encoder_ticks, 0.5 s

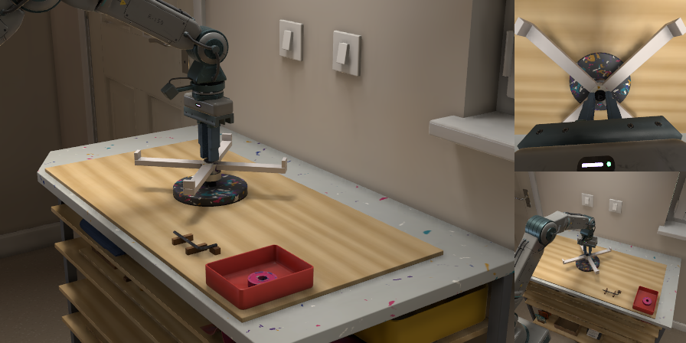R joints 10 44 2 75 -1 60 -13, 670 -87 96, 0 1 -100, -10 100 1, 19. Torso joints 484. Camera -107 -1462 599, 52 79 -33, 84 -55 -1
2160,2552,2076,2904,2033,2735,1899,19,484

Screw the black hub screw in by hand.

2263,2565,2251,2904,1892,2743,1223,19,484
